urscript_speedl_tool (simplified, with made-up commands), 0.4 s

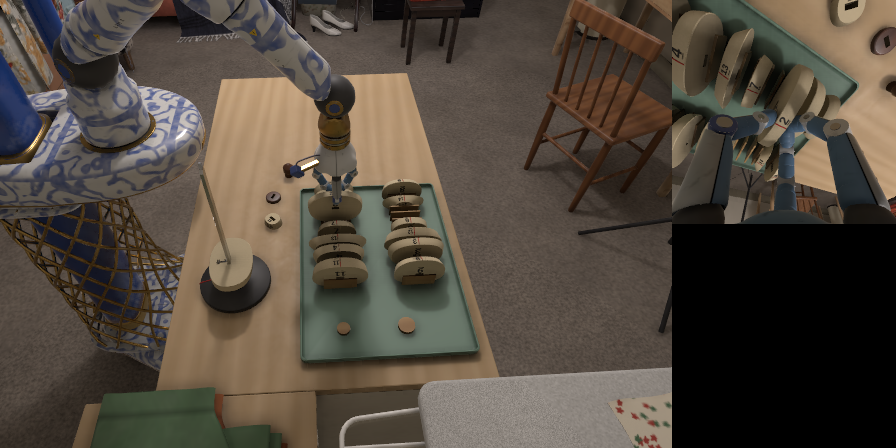R -4 695 700, 0 100 4, -6 -4 100, 8, tips 0 -17 144, 6 8 140, -6 8 141. Base. Camera 803, 0 75 66, 100 0 0

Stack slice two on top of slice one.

speedl(in_tool([0.025, -0.001, -0.170, -0.08, 0.13, 0.44]), a=5)
rq_move(227)
set_thumb([0.000, 0.000, 0.000])
set_index([0.000, 0.000, 0.000])
set_middle([0.000, 0.000, 0.000])
set_base([0.000, 0.000, 0.000])
